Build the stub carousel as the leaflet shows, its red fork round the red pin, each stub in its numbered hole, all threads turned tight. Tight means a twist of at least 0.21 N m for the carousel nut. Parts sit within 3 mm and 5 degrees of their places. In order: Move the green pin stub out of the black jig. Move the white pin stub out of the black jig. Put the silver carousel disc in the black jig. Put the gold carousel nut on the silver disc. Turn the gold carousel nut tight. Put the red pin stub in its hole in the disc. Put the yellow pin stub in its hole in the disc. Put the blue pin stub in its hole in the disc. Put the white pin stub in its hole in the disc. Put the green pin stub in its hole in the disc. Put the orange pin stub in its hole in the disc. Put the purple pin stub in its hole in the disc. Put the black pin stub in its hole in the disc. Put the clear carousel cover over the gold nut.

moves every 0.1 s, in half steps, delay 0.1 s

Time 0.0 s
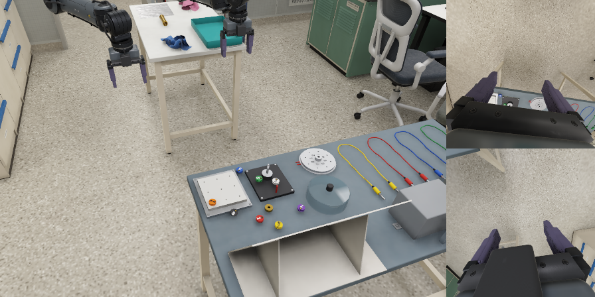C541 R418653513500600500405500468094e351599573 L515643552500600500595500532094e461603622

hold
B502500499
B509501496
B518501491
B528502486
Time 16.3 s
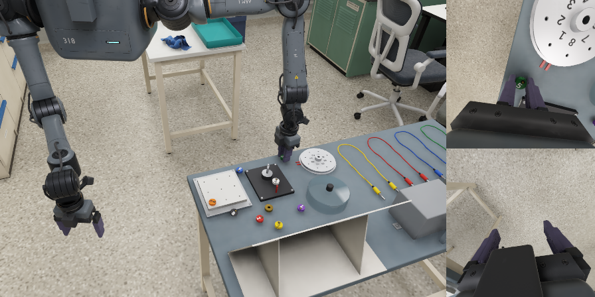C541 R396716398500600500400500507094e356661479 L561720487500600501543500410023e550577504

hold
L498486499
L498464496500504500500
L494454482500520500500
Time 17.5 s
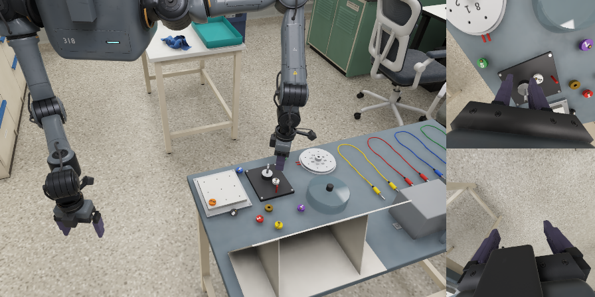C541 R396716398500600500400500507094e356661479 L552706461500600500468500405033e550574502

L489518467500532500500
L495522488500516500500
L500512497
hold
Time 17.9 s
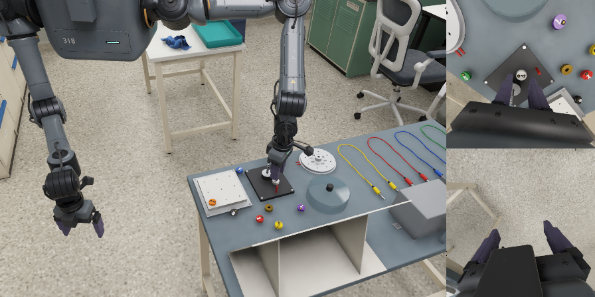C541 R396716398500600500400500507094e356661479 L549709453500600500444500417033e550579497

L500500500500500500500
L500500500
hold
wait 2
L501518498
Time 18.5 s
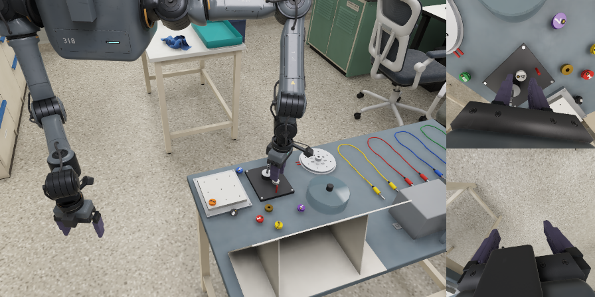C541 R396716398500600500400500507094e356661479 L549709453500600500444500417033e550579497

L500536497
L498536499
L500526500
L500514500
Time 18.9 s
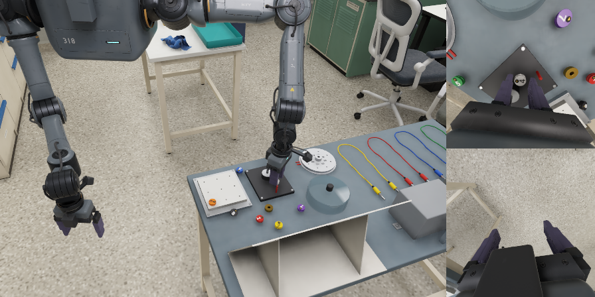C541 R396716398500600500400500507094e356661479 L549715452500600500444500417033e550583494

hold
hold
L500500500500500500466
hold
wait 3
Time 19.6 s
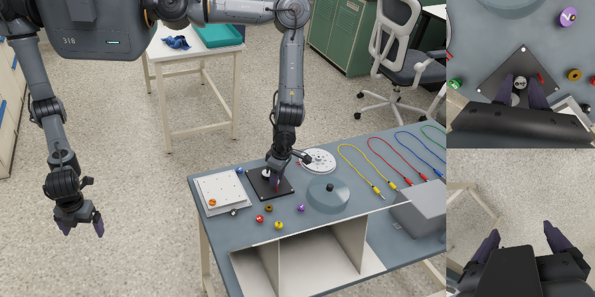C541 R396716398500600500400500507094e356661479 L549717452500600500444500417033e550584493

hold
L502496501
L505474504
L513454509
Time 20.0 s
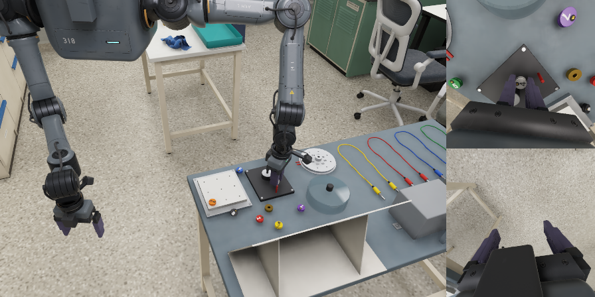C541 R396716398500600500400500507094e356661479 L549716452500600500444500417023e550584493

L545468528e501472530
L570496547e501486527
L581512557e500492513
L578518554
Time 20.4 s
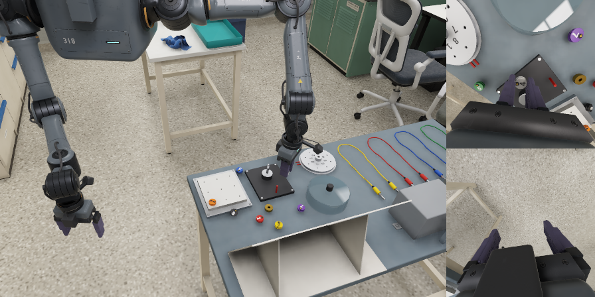C541 R396716398500600500400500507094e356661479 L560711460500600500444500417024e550578499

L552530537
L524538515
L505534504
L502522501
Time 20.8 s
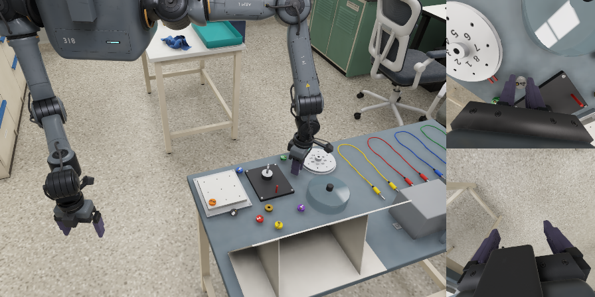C541 R396716398500600500400500507094e356661479 L570718466499600500444500417023e550581497

hold
hold
hold
hold
hold
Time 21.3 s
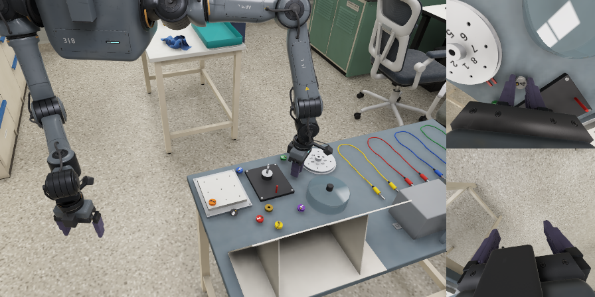C541 R396716398500600500400500507094e356661479 L570720467500600500444500417023e550583496

hold
hold
hold
hold
L500500500500500500511
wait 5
L500488500
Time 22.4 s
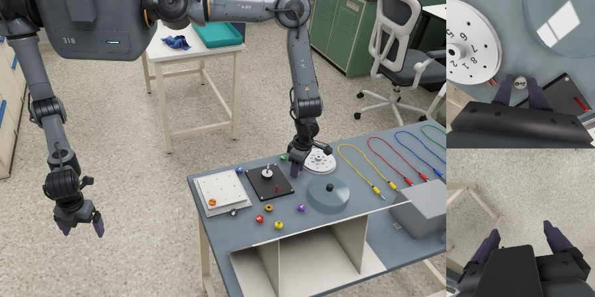C541 R396716398500600500400500507094e356661479 L570720467500600500444500417034e550583496

L502466501
L513454509500492500500
L531458522500478500500
L545468534500470500506
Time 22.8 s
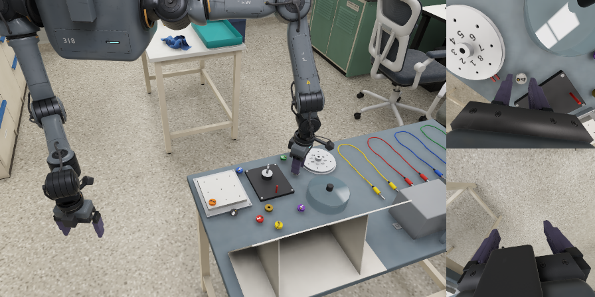C541 R396716398500600500400500507094e356661479 L571714467500600500446500416034e550578499

L551478542500468500500
L553486543500468500500
L554488541500468500500
L554488541500468500500
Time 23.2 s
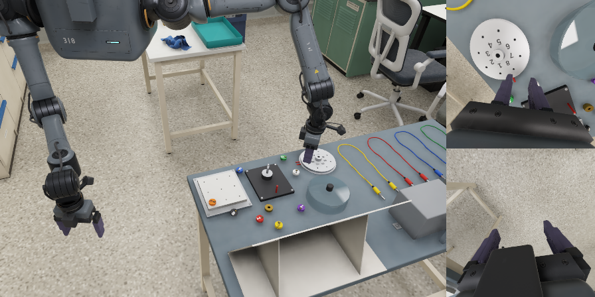C541 R396716398500600500400500507094e356661479 L582708476500600500468500405034e550574502

L554490541500470500500
L542502531500476500500
L522518517500484500500
L509522505
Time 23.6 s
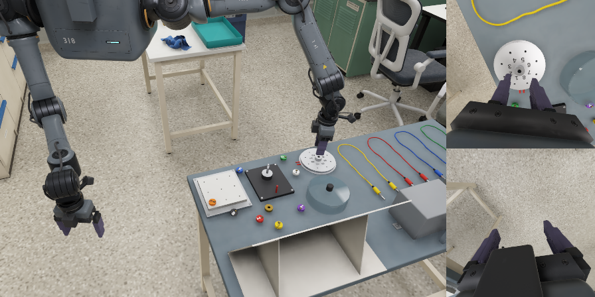C541 R396716398500600500400500507094e356661479 L593707484500600500489500401040e550575502

L502512501500498500500
hold
hold
hold
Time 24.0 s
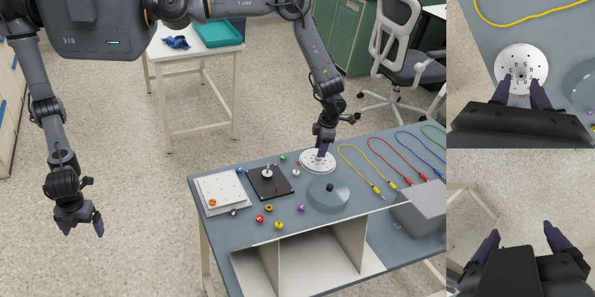C541 R396716398500600500400500507094e356661479 L594710485500600500493500400040e550578501

L500500500
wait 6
L500522500
L501542498
L500544497
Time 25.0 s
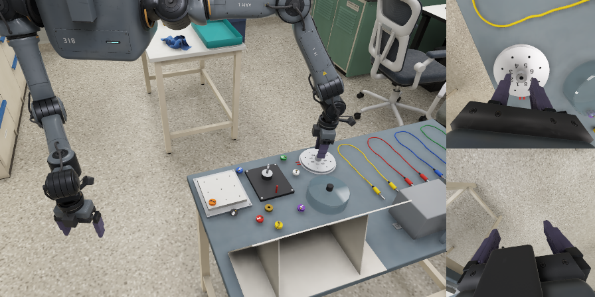C541 R396716398500600500400500507094e356661479 L594713485500600500493500400040e550579500

L500532500498500499460
L502518501
hold
hold
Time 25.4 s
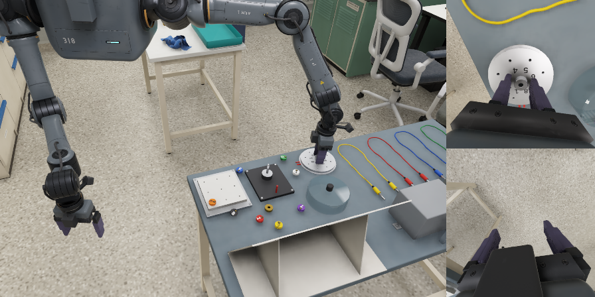C541 R396716398500600500400500507094e356661479 L594719485500600499493499400031e550586496

hold
hold
L500494500500498500500
L499472502500492500500
L497444497501484498500
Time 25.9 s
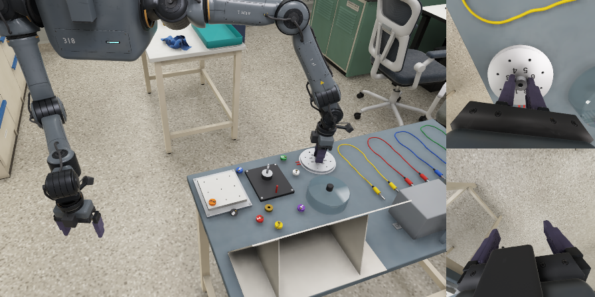C541 R396716398500600500400500507094e356661479 L594719485500600499493499400025e550585496

L484426488500462500500e498442551
L461424477499442502500e493444563
L441444467499432502500
L428466461502430501500
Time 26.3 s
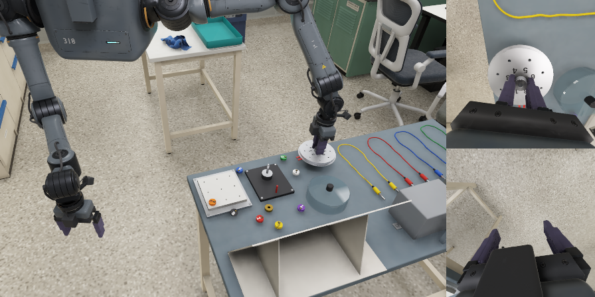C541 R396716398500600500400500507094e356662479 L590705482501600500521500402025e550574506

L420478455502432501500
L420480455499432502500
L420482458499430502500
L420484458500430500500
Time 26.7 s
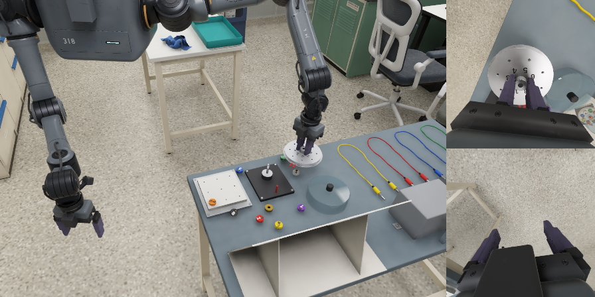C541 R396716398500600500400500507094e356662479 L572699473500600500568500427025e548570513

L422484456500432500500
R501500498 L422482456499432502500
L420482458499432502500
L426488460500434500500e505522488
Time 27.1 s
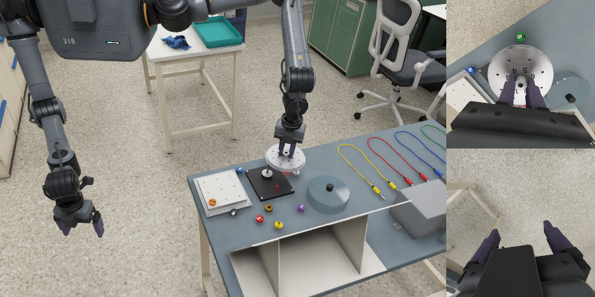C541 R396716398500600500400500507094e356662479 L555696464500600500596499472025e548571514

L448506471500452500500e506524478
L472522484499472502500e504522480
L490518496500486503500e502512489
hold
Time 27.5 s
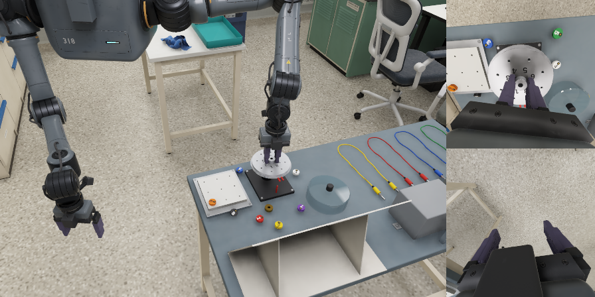C541 R396716398500600500400500507094e356662479 L543697458501600500600499509025e549575510

hold
hold
hold
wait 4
L498500514498504499500
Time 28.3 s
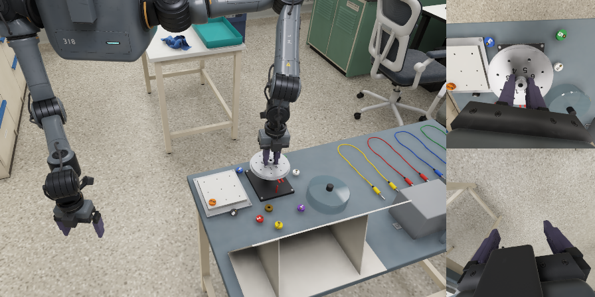C541 R396716398500600500400500507094e356662479 L542698458500600500599500511025e549576510

L496504526498506499500
L497508521
L499510507500502500500
L500510500
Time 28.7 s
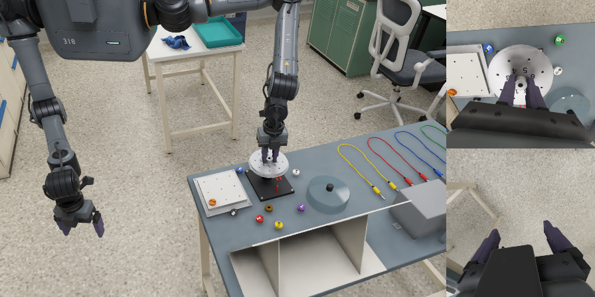C541 R396716398500600500400500507094e356662479 L542699462500600499600500508025e549574511

L500508500
L500504500
L500500500
hold
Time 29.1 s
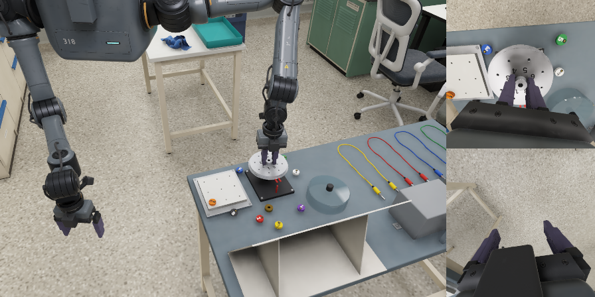C541 R396716398500600500400500507094e356662479 L542702461500600499600500507025e549575510

hold
L500516500
L500532500
L500532500
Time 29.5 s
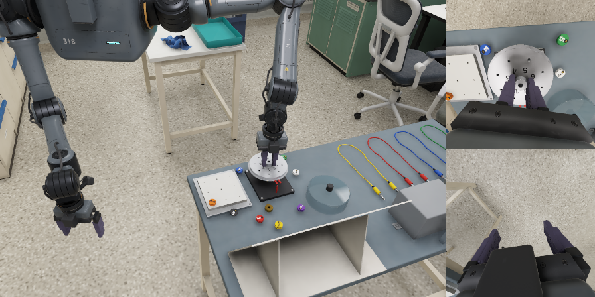C541 R396716398500600500400500507094e356662479 L542705461500600499600500507025e550576509

L502522501
L502518501
L499518502
L499514502
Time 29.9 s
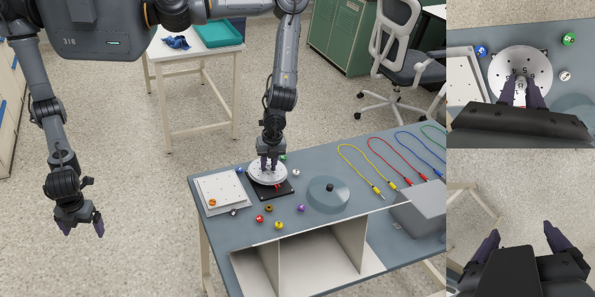C541 R396716398500600500400500507094e356662479 L542710461500600499600500507025e550578505

hold
L502500501
hold
L500498500500500500500
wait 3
L500500500500500500512
hold
hold
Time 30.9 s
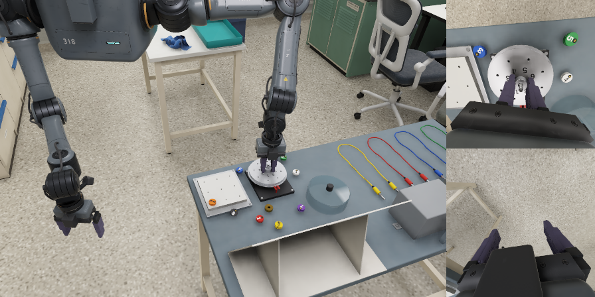C541 R396716398500600500400500507094e356662479 L542711461500600499600500507025e550579504

hold
hold
hold
L500498500
L500478497500498500500
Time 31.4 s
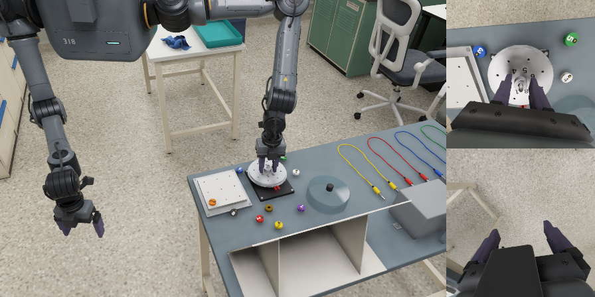C541 R396716398500600500400500507094e356662479 L542711461500600499600500507037e550579504

L499454492
L497462461500492500500
L497488424500484500500
L494506400500482500500
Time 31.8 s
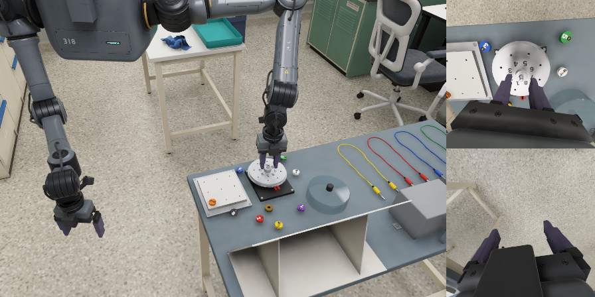C541 R396716398500600500400500507094e356662479 L542704458500600499600500510037e550578506

L494512397500480500500
L494516400502480501500
L494516403502482501500
L495524429500486500500
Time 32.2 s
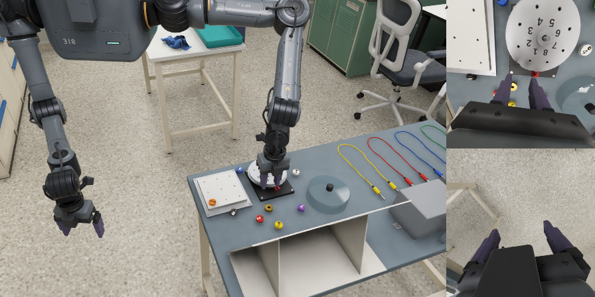C541 R396716398500600500400500507094e356662479 L540706436500600500597500525037e550587490

L499534465500492497500
L501528490500496497500
hold
L502500501500500500500
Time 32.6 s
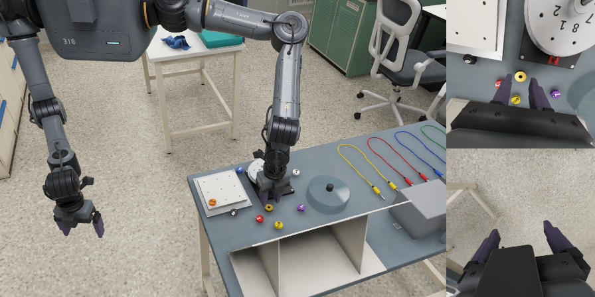C541 R396716398500600500400500507094e356662479 L540712425500600500595500532037e547593480

hold
hold
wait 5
L501500498
hold
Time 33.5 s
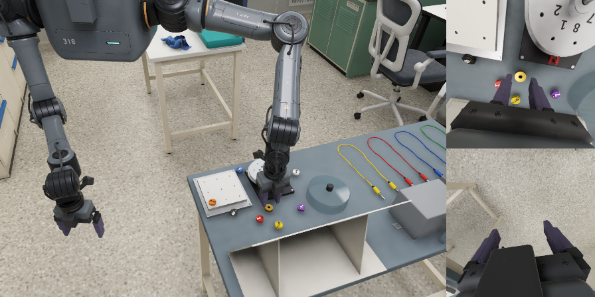C541 R396716398500600500400500507094e356662479 L540712426500600500595500532037e548593480

hold
hold
L500514500
L500528500
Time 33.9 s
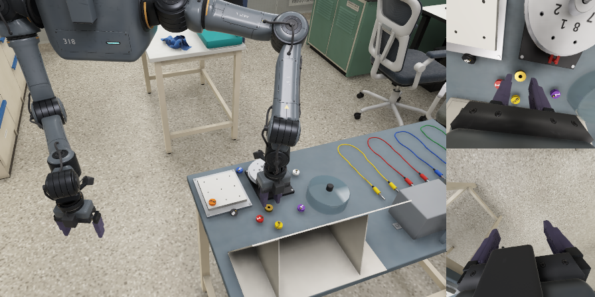C541 R396716398500600500400500507094e356662479 L540713425500600500595500532037e547593480

L500528500
L500518500
L500514500
L500516500
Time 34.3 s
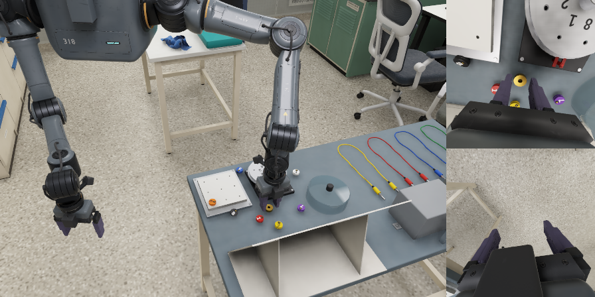C541 R396716398500600500400500507094e356662479 L540718425500600500595500532037e547595478

L500516500
L500514500
L500508500
hold
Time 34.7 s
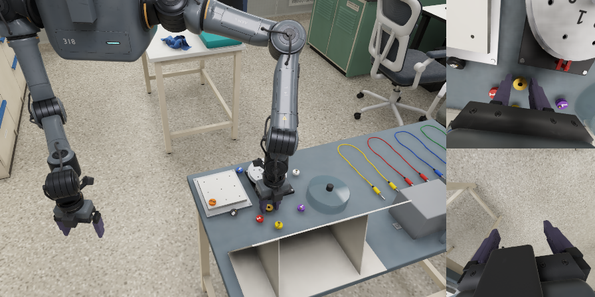C541 R396716398500600500400500507094e356662479 L540721425500600500595500532037e546597476

hold
L500500500500500500463
hold
hold
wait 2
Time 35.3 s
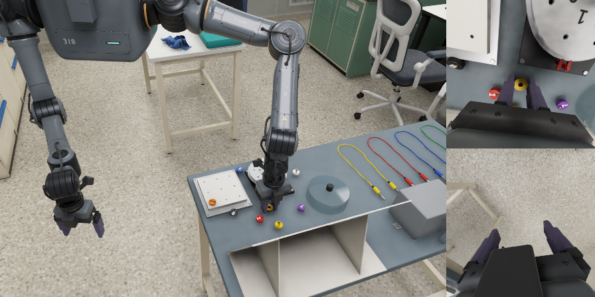C541 R396716398500600500400500507094e356662479 L540721425500600500595500532028e546597476

hold
L500486503
L500458506
L505438525500496500500
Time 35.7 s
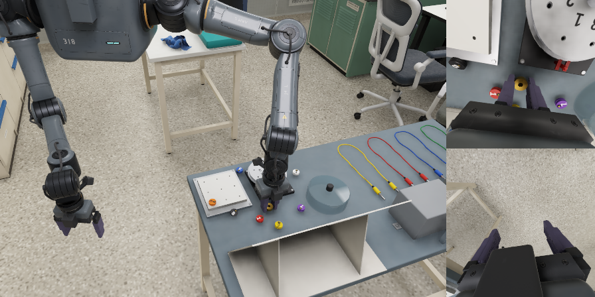C541 R396716398500600500400500507094e356662479 L540719426500600500595500532027e546597477

L507434556500492500500
L507440583500490500500
L508444592502490501500
L508446592502492501500e504450593
